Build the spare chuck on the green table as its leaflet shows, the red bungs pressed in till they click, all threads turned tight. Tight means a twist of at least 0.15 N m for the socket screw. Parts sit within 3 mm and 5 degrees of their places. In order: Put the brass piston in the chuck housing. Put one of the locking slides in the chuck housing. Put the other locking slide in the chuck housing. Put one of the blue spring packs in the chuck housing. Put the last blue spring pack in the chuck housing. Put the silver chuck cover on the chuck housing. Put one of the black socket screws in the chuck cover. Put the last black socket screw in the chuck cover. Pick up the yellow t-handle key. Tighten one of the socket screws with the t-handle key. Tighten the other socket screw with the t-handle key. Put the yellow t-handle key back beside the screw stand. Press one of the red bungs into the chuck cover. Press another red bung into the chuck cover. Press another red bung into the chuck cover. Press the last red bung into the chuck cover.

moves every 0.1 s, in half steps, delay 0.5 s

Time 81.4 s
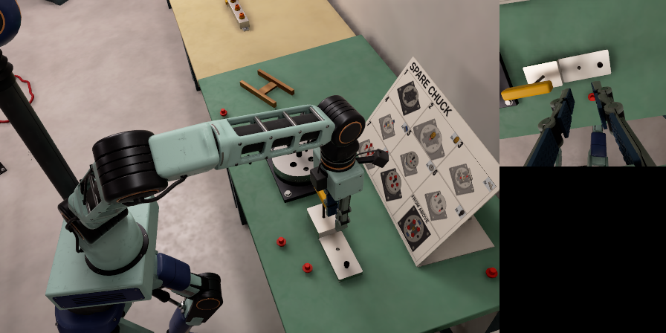C548 R516714396500600501537501407029e439625359

R499524502498502499500
hold
hold
hold
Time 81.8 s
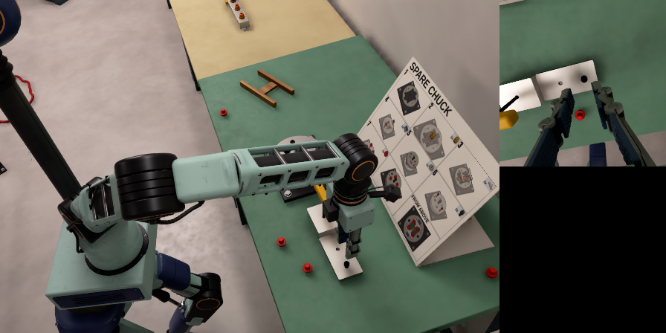C548 R521729387500600500532500405029e444632355

R500510500500500500497
R498520499
R498530499
R498532499
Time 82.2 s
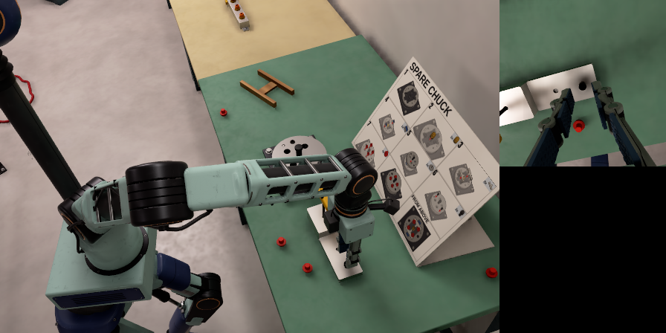C548 R522738387500600500530500405029e447634354

R497528501
R499520502
R500510500
hold
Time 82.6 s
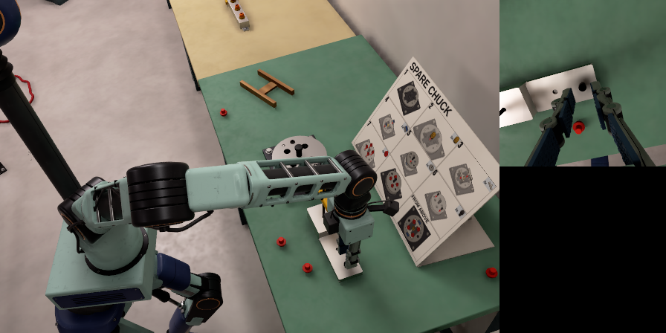C548 R521740387500600500530500405026e447635354

R500500500
hold
R500500500501500498473
hold
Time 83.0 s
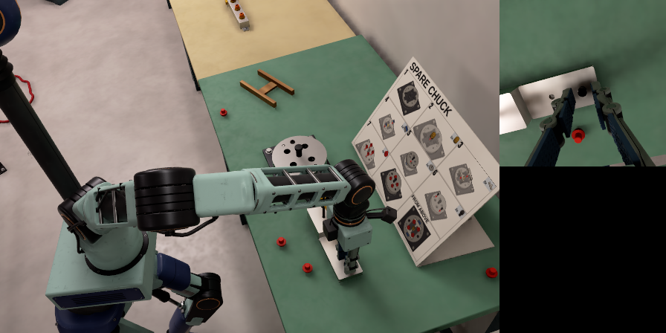C548 R521746387500600500530500405026e449637354

R500500500500500500500
R500500500
hold
hold
hold
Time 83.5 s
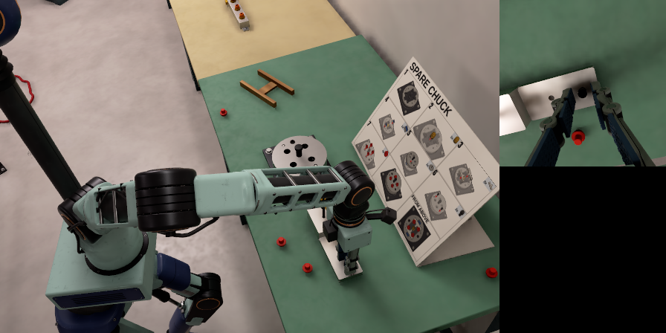C548 R521746387500600500530500405026e449637353

hold
R500482500
R501464503
R506456513
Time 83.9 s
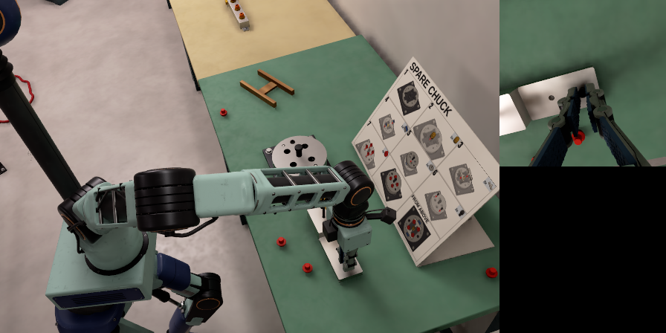C548 R521746387500600500530500405010e449637353

R512460529
R522468554
R534472576500502500500
R537480588
R535484592500502500500
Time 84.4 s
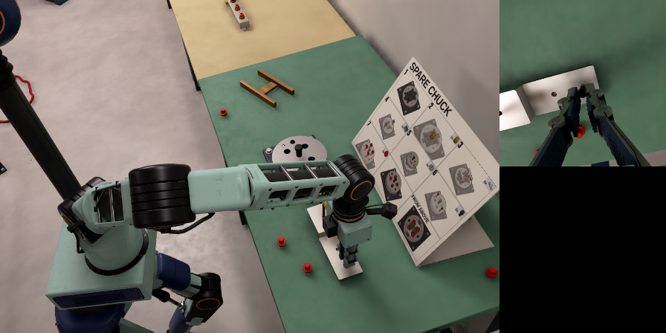C548 R521742387500600500530500405010e447635354

R528488587500504500500
R519488584
R504488583501502498500
R490486581501502498500
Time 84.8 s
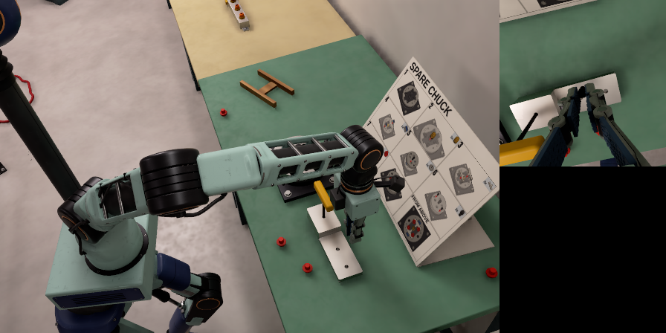C548 R527733400500600500529500404010e451635360

R475486576
R462486570502502501500
R447486567e486480517
R435488563502502501500e480474515
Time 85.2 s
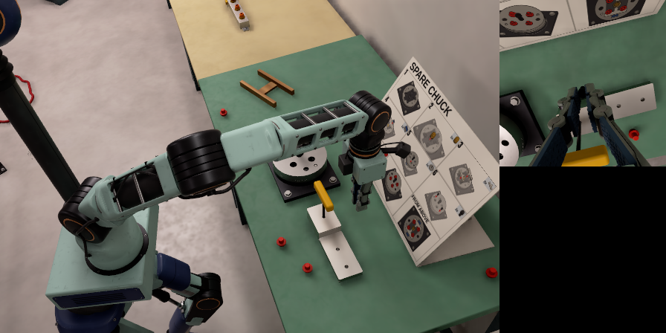C548 R532731417499600500528500404010e460639373

R426492560500502500500e475468517
R424494559500502500500
R431504551
R441516546501502503500
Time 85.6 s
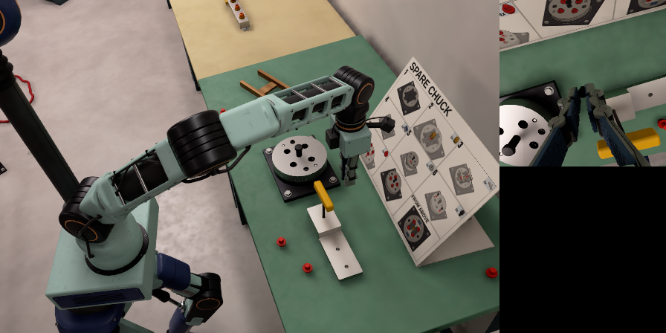C548 R527728434500600500526500403010e460637381

R463524528
R486526512
R497516503
R498506499
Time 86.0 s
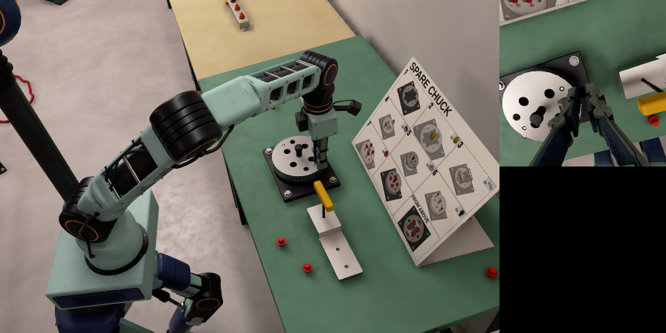C548 R510726449501600500524500403010e455630384

hold
R500500500
hold
R502506501
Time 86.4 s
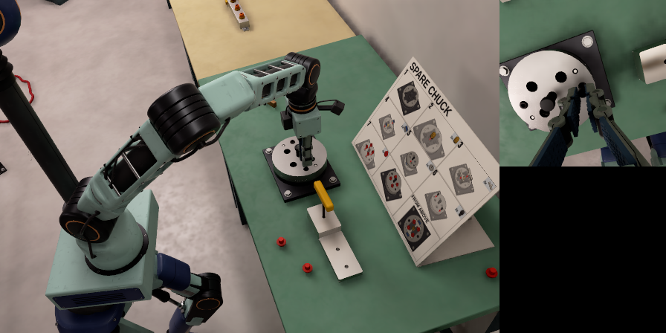C548 R503731454500600500524500403010e454629387

R500510500
R500510500
R500510500
R500510500
R500510500
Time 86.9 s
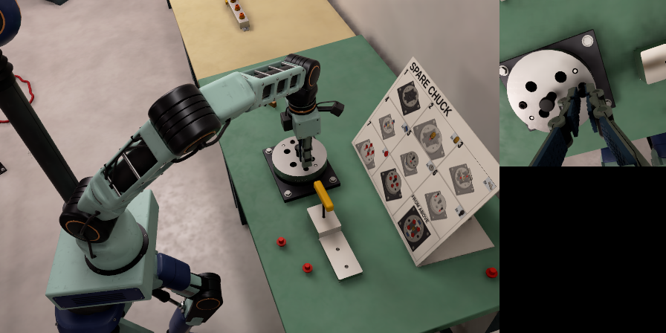C548 R503731454500600500524500403010e454629387

R500510500
R500510500
R500510500
R500508500
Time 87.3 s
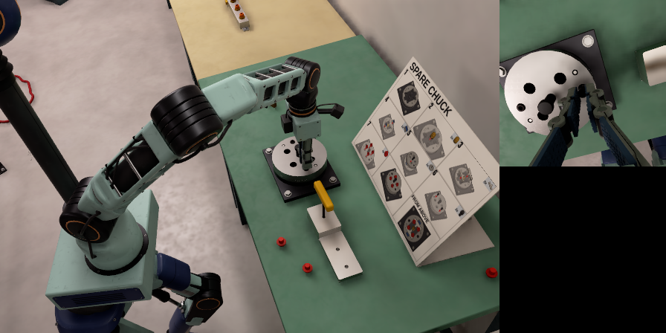C548 R503733454500600500524500403010e455630388

R500510500
R500510500
R500510500
R500500500
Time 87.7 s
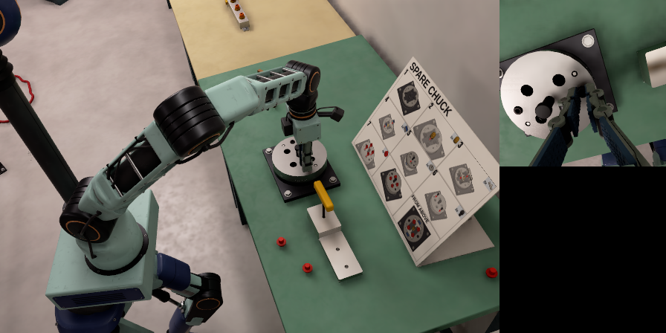C548 R503736454500600500524500403010e456631388

hold
hold
hold
hold
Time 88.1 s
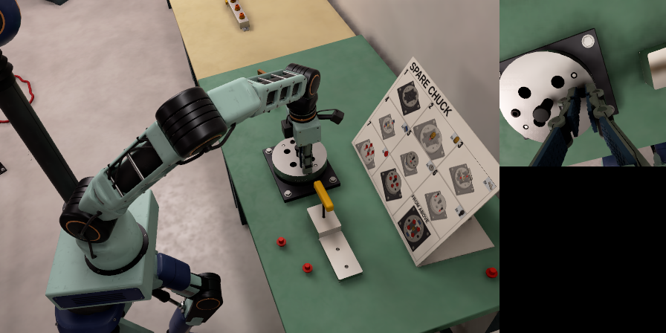C548 R503738454500600500524500403010e456631388

hold
R500500500500500500510
hold
hold
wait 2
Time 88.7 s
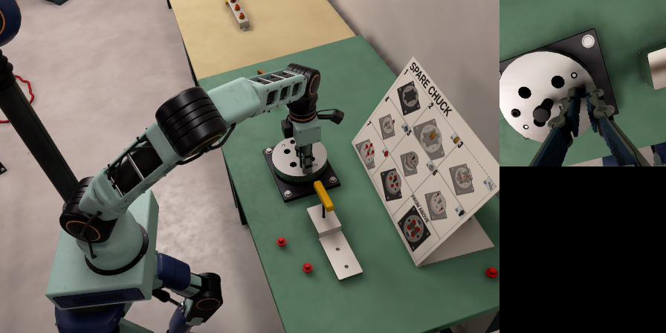C548 R503738454500600500524500403010e456631388

hold
R500484500500504500500
R501466498500508500500
R497454495500518500500
